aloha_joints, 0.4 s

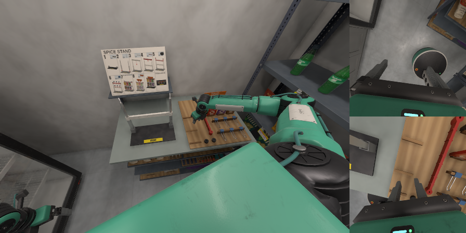R joints 53 67 -78 104 64 -66 31, 535 -406 998, 15 -1 -99, 16 -99 3, 36. L joints 62 86 -102 124 63 -59 46, 343 438 988, 0 0 -100, 0 -100 0, 110. Torso joints 864. Base. Head -26 49. Camera 124 -33 1652, 59 -29 -75, -43 -90 0
[1.080, 1.498, -1.787, 2.156, 1.099, -1.022, 0.798, 1.00, 0.933, 1.161, -1.359, 1.809, 1.122, -1.154, 0.545, 0.33, 0.864, 0.000, 0.000, 0.000, -0.447, 0.850]

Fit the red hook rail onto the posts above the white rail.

[1.080, 1.498, -1.787, 2.155, 1.099, -1.022, 0.798, 1.00, 0.876, 1.187, -1.307, 1.591, 1.167, -1.036, 0.623, 0.33, 0.864, 0.000, 0.000, 0.000, -0.445, 0.852]
